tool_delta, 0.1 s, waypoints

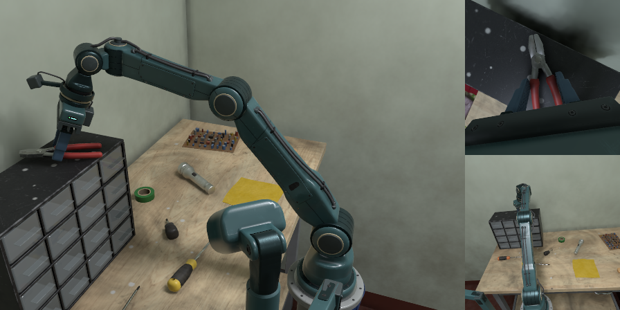R -383 476 873, -41 91 -9, -31 -4 95, 48. Camera 804, 0 49 87, 100 -1 0

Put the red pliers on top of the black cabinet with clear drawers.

R497499507500500500490
